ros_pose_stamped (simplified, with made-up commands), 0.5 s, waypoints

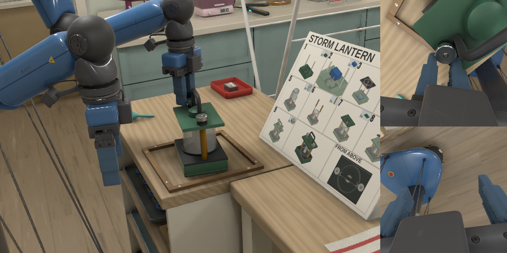R 311 -333 161, 1 -1 -100, 0 -100 1, 94. L 469 8 142, 0 0 -100, -71 -70 0, 20. Base. Camera 403 -1068 539, 6 91 -40, 99 -10 -8
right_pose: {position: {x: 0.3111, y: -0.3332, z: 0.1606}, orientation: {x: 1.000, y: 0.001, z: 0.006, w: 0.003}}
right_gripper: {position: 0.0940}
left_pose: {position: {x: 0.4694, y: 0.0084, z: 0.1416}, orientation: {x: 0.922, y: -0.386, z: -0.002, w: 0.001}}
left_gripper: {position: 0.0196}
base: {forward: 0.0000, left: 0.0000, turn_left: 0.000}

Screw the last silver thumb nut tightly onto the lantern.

right_pose: {position: {x: 0.3124, y: -0.3341, z: 0.1602}, orientation: {x: 1.000, y: 0.000, z: 0.000, w: 0.000}}
left_pose: {position: {x: 0.4753, y: 0.0078, z: 0.1416}, orientation: {x: 0.801, y: -0.598, z: 0.000, w: 0.000}}
left_gripper: {position: 0.0146}
base: {forward: 0.0000, left: -0.0001, turn_left: 0.000}
